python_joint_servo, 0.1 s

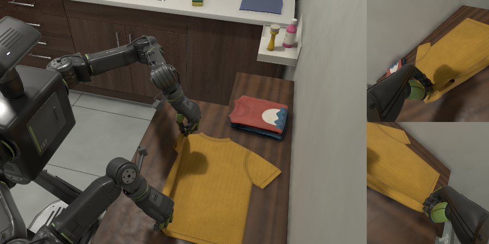R joints 83 41 -73 106 -118 89 -119, 515 -149 63, -12 1 -99, 99 0 -12, 0, tips 19 47 122, 23 60 126, 5 52 124, -12 49 122, -28 52 109. L joints 95 42 -78 103 71 -90 60, 514 156 116, -14 0 -99, -99 0 14, 0, tips 15 -40 125, 21 -53 126, 6 -51 126, -12 -47 122, -27 -49 110. Torso joints 330. Base. Camera 709 -614 933, -18 70 -70, 97 26 1
right.servo_j([1.456, 0.719, -1.283, 1.852, -2.061, 1.547, -2.070])
right.gripper.move(0.000)
right.move_thumb(0.019, 0.047, 0.122)
right.move_index(0.023, 0.060, 0.126)
right.move_middle(0.005, 0.052, 0.124)
right.move_ring(-0.012, 0.049, 0.122)
right.move_little(-0.028, 0.052, 0.109)
left.servo_j([1.653, 0.726, -1.360, 1.806, 1.244, -1.566, 1.044])
left.gripper.move(0.000)
left.move_thumb(0.015, -0.040, 0.125)
left.move_index(0.021, -0.053, 0.126)
left.move_middle(0.006, -0.051, 0.126)
left.move_ring(-0.012, -0.047, 0.122)
left.move_little(-0.027, -0.049, 0.110)
torso.move(0.330)
base.move(0.000, 0.000, 0.000)

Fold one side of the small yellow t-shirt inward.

right.servo_j([1.467, 0.698, -1.280, 1.797, -2.038, 1.550, -2.103])
right.move_thumb(0.022, 0.080, 0.099)
right.move_index(0.019, 0.033, 0.114)
right.move_middle(0.005, 0.043, 0.119)
left.servo_j([1.671, 0.683, -1.386, 1.697, 1.261, -1.543, 0.987])
left.move_thumb(0.022, -0.085, 0.096)
left.move_index(0.019, -0.025, 0.112)
left.move_middle(0.005, -0.039, 0.118)
torso.move(0.328)
